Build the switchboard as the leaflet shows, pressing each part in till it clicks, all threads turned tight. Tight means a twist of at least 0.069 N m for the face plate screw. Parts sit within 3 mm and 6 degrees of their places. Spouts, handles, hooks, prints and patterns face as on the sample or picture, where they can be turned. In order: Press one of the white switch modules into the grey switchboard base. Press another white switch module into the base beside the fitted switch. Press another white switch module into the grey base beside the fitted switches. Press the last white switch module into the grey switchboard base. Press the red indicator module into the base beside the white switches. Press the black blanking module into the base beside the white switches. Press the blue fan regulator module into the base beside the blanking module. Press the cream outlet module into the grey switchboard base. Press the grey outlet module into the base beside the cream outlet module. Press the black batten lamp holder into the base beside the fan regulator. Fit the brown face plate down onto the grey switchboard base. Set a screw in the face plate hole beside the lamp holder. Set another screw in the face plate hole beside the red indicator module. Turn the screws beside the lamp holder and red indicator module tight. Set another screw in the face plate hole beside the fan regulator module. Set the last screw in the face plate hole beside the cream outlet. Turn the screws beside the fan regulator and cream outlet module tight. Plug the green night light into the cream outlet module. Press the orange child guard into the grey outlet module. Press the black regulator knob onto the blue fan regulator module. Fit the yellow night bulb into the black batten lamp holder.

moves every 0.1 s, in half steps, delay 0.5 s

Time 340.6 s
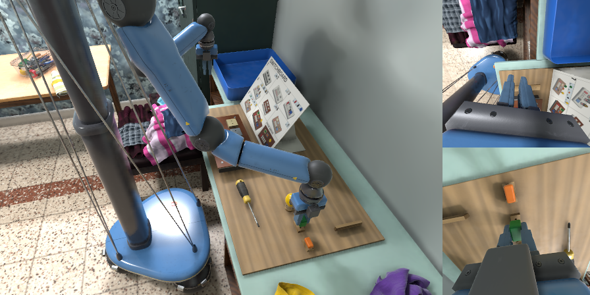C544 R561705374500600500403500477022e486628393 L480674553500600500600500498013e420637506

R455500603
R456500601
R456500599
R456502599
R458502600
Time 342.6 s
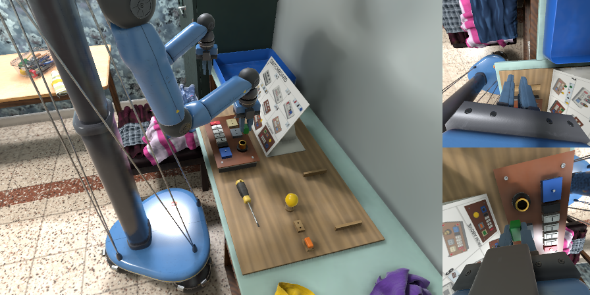C544 R519690472500600500403500477021e462635415 L480674553500600500600500498013e420637506

R491522527
R497512508
R500506500
hold
hold
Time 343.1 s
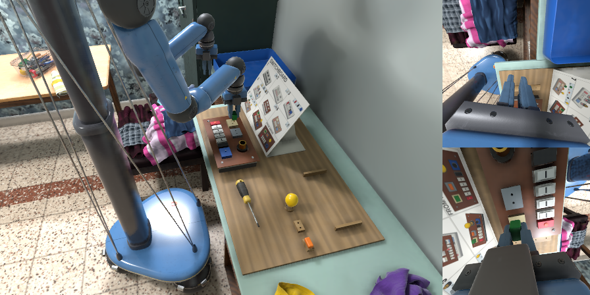C544 R509693496500600500403500477021e465632428 L480674553500600500600500498013e420637506

hold
R500504500
R500508500
R500512500
R498514499
R498516499
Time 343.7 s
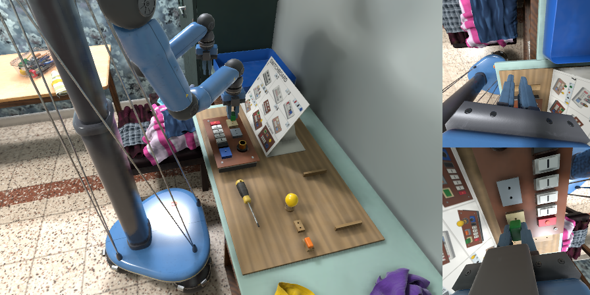C544 R508696498500600500403500477021e466631430 L480674553500600500600500498013e420637506

R500518500
R500522500
R501524498
R501530498500500500500
R501536498
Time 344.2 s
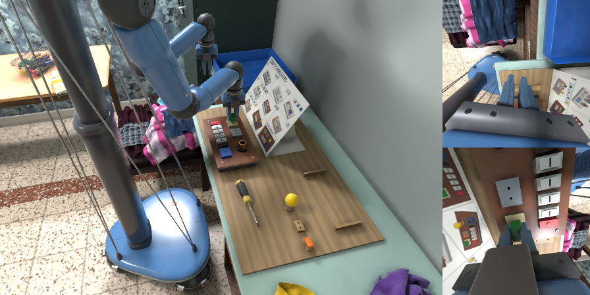C544 R508698498500600500403500477021e466631430 L480674553500600500600500498013e420637506

R501532498
hold
hold
R501514498
R501500498500500500516
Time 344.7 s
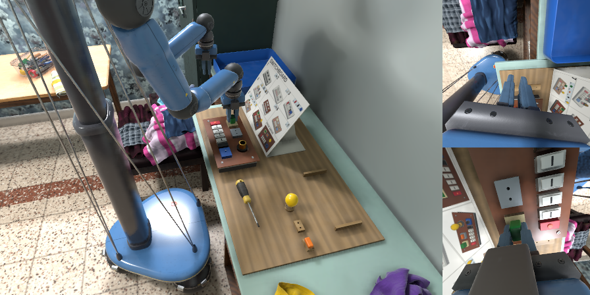C544 R508700498500600500403501477021e466630431 L479673553500600500600500498013e420637505

R501498498
hold
hold
hold
hold
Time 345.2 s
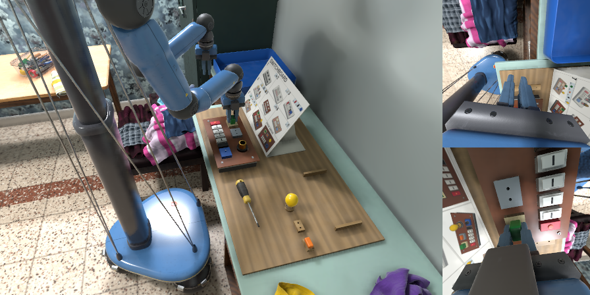C544 R508701498500600500403500477021e466630431 L480674553500600500600500498013e420637505

hold
hold
R499482502
R501462496
R508452477
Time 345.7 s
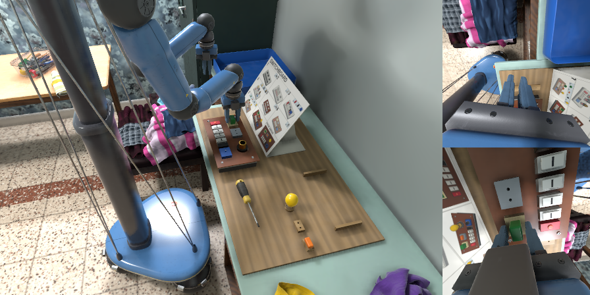C544 R508700497500600500403500477037e466631430 L480673553500600500600500498013e420637506

R518454453500500500494
R529470427
R537488407
R540500400
R543506398
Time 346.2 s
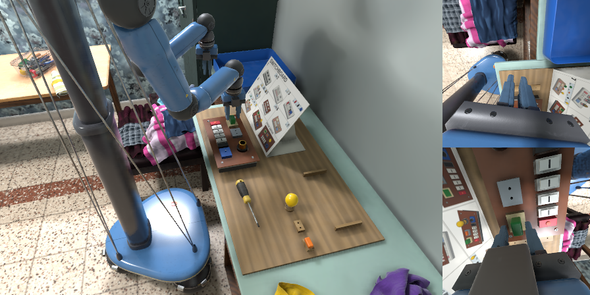C544 R509695497500600500403500477037e466631430 L480674553500600500600500498013e420637506

R542506400
R540506400
R540506400498498499500
R542506400
R542506400
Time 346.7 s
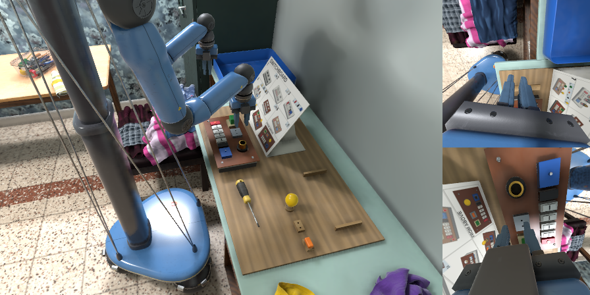C544 R518690474500600501403500477031e462634418 L480674553500600500600500498013e420637506

R542506400
R542506400
R542506400
R542506400
R542506400
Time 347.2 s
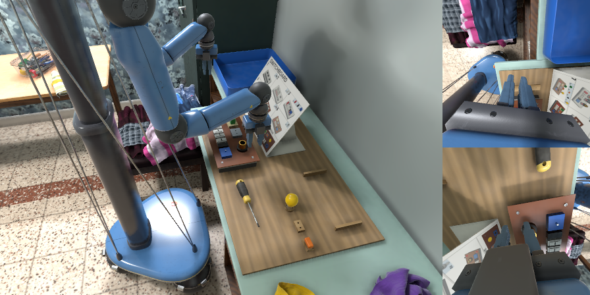C544 R529691446500600501403500476031e459636409 L480674553500600500600500498013e420637506

R542504400
R543504398
R543506398
R542506400498498499500
R542504400
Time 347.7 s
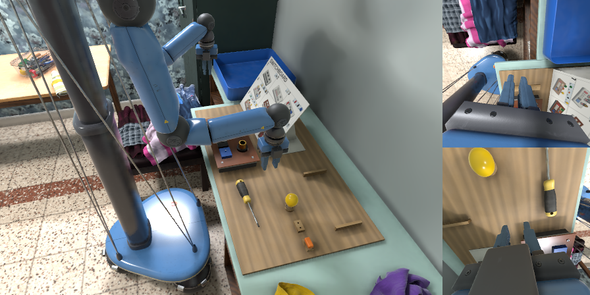C544 R540693418500600501403500476031e461636405 L480674553500600500600500498013e420637506

R544504401
R544504399
R542508400
R537520407
R534534417
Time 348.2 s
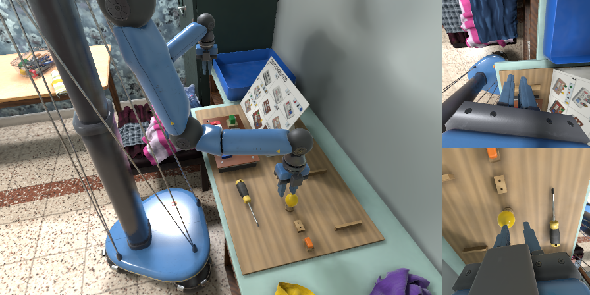C544 R552694390500600501403500475031e471634400 L480674553500600500600500498013e420637506

R523544442
R512546470
R506532489
R503514499
R499506502
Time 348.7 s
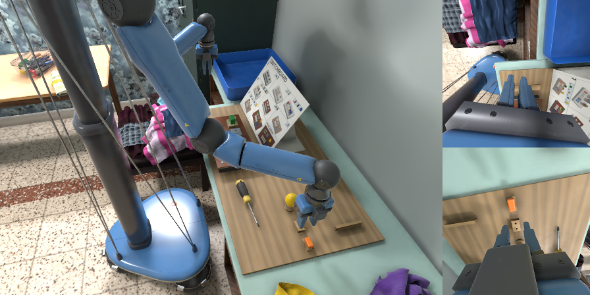C544 R564700361500600501403500475031e490625388 L480674553500600500600500498013e420637506

hold
hold
R501512498
R501524498
R500522500
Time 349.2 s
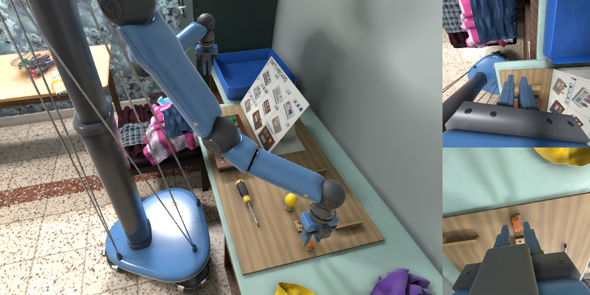C544 R565707357500600500403500475031e495622384 L480674553500600500600500498013e420637506

R500514500
R500506500
R500500500
hold
R500500500500500500469
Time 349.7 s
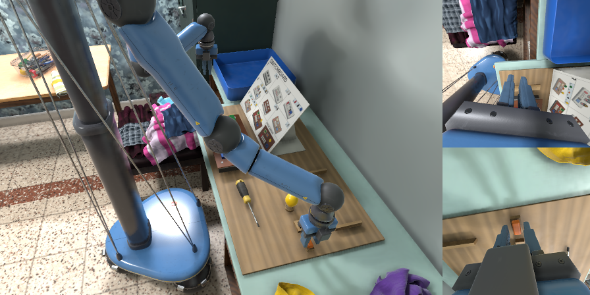C544 R565710357500600500403500475031e496621384 L480674553500600500600500498013e420637506

R500500500
hold
hold
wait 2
R500500500
hold
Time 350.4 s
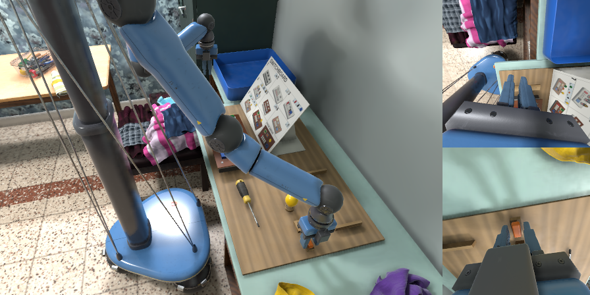C544 R565712357500600500403500475031e498620383 L480674553500600500600500498013e420637506

hold
R500482500
R499460502
R493440515
R485428531
R475438557
R464456581
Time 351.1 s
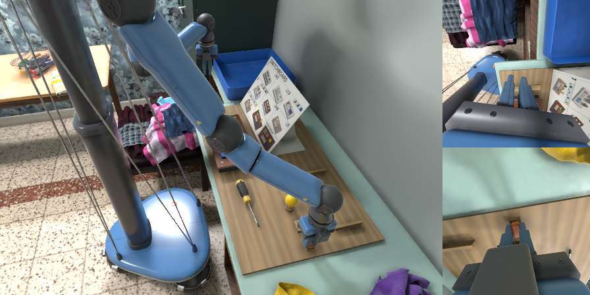C544 R565712357500600500403500475016e498620383 L480674553500600500600500498013e420637506

R458476594
R457488597
R456494599
R457496597
R457498597
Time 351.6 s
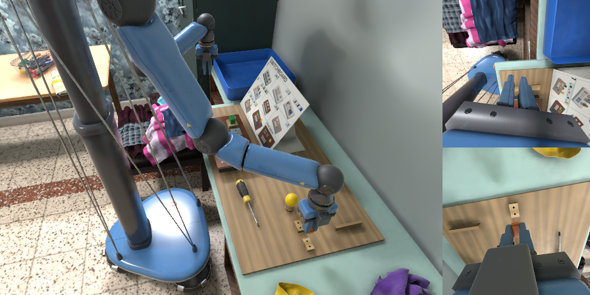C544 R562696366501600500403501475016e484629392 L480674553500600500600500498013e420637506

R459496598
R459494598
R459496598502502501500
R457496597
R457496597
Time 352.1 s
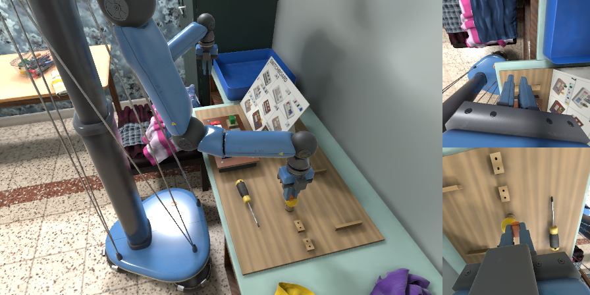C544 R551692390501600500403500475016e471634400 L480674553500600500600500498013e420637506

R459494598
R459494598
R459496598
R459496598
R459494598
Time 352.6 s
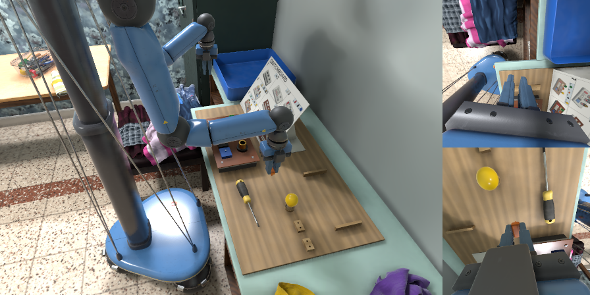C544 R539691417500600500403500476016e460636405 L480674553500600500600500498013e420637506

R459494598
R459496598
R459498598500502500500
R460506594
R464516587
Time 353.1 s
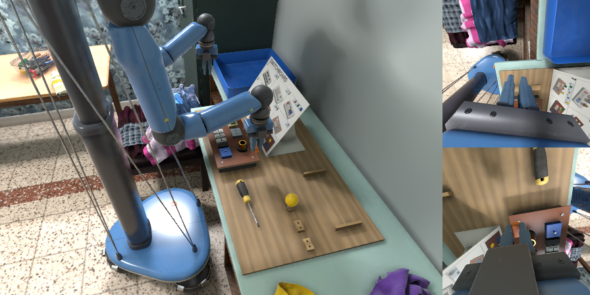C544 R528690445501600500403500476016e457636407 L480674553500600500600500498013e420637506

R475530563
R485538537
R492528516
R499514504502500501500
hold
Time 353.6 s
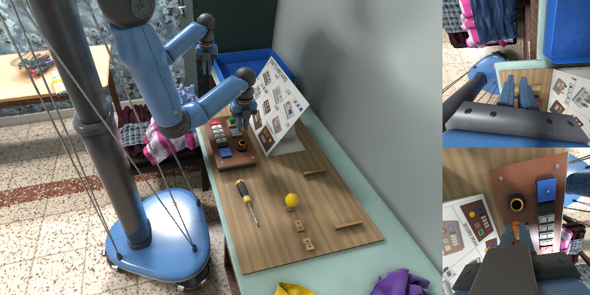C544 R516690471501600499403500477016e460635415 L480674553500600500600500498013e420637506

hold
hold
hold
R500504500
R500510500
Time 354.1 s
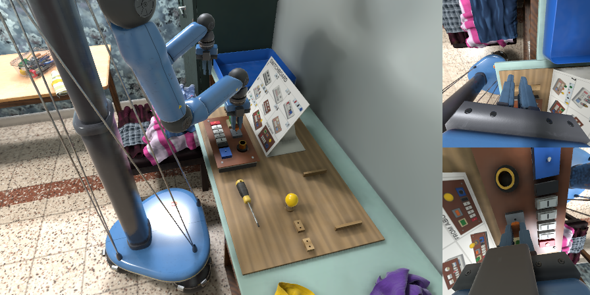C544 R512697481500600500403500477016e462634419 L480674553500600500600500498013e420637506

R500514500
R500516500
R499516502
R499520502
R500524500
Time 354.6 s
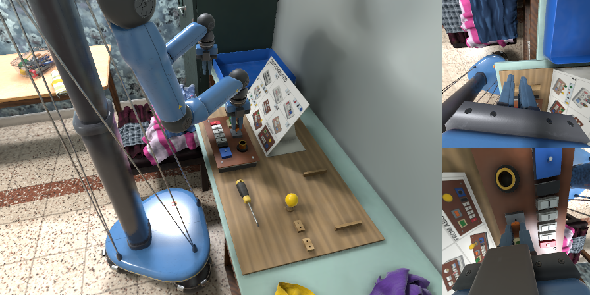C544 R512698481500600500403500477016e462634419 L480674553500600500600500498013e420637506

R500528500
R500534500
R500538500
R500540500
hold
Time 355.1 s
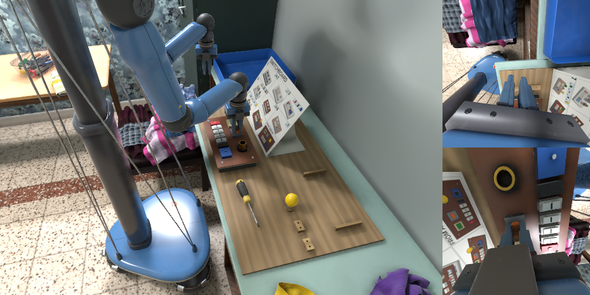C544 R512700481500600500403500477016e462634420 L480673553500600500600500498013e420637505

hold
R500516500
R500502500499500502513
R499500502
R499500502
hold
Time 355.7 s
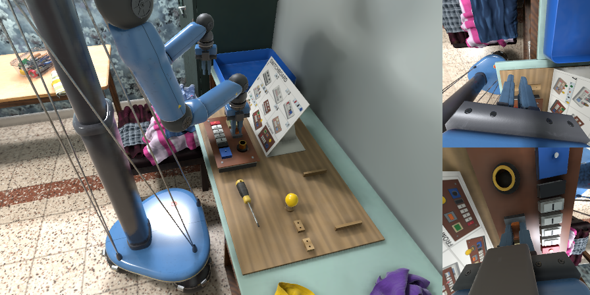C544 R512702481501600500403501477016e463634420 L479673553500600500600500498013e420637505

hold
hold
hold
hold
R501482498 L486498497504502499526
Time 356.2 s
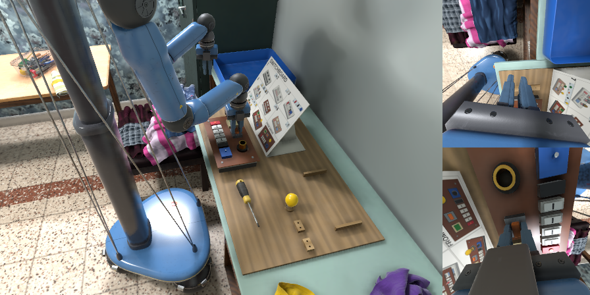C544 R512702481500600500403500477029e462634420 L480674553500600500600500498013e420637506

R500464494 L472496497509504499500
R499454472 L463500496511504499500
R498452444 L461506496510506501500
R500466420 L474508496
R503482404500500500500 L492506499
